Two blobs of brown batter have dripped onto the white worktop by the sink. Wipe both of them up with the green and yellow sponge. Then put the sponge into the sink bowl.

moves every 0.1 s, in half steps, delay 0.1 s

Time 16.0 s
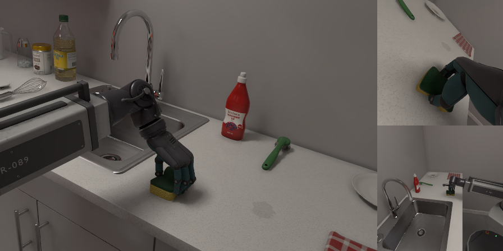C524 R503610426500600500593500464046t516513623i521575623m504573624r488569620l472569608e461564412

hold
hold
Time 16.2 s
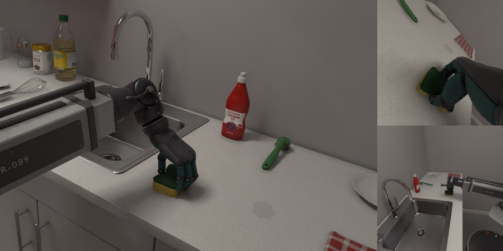C524 R503610427500600500593500464046t516513623i521575623m504573624r488569620l472569608e461564414

hold
R502486502
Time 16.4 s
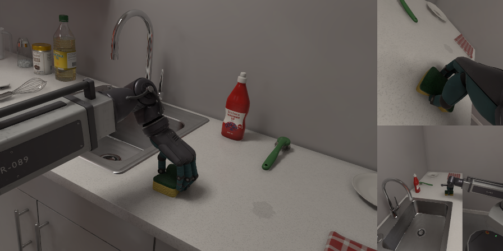C524 R503610427500600500593500464046t516513623i521575623m504573624r488569620l472569608e461564414

R502466504
R494444512500492500500
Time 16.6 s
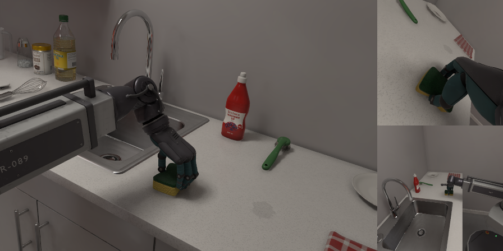C524 R503607428500600500593500464046t517513623i521575623m504573624r488569620l472569608e461561414

R484432526500482500500
R470446550500466500500
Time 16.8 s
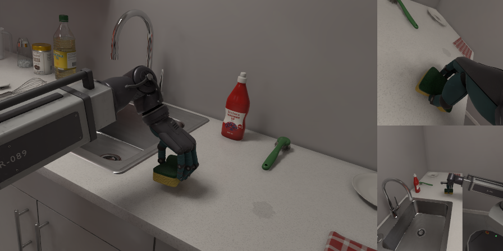C524 R501600430500600500595500470046t517513623i521575623m504573624r488569620l472569608e459555415

R457470570500452500500
R449490582500444500500
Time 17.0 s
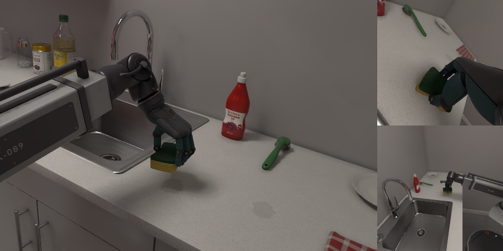C524 R497596438500600499599500487046t517513623i521575623m504573624r488569620l472569608e455552418

R445498588502442502500
R443502592502440502500
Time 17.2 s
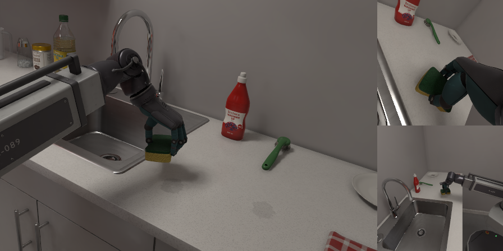C524 R491596447500600499600500508046t517513623i521575623m504573624r488569620l472569608e451552420

R443502592502438502500
R443502592502438502500
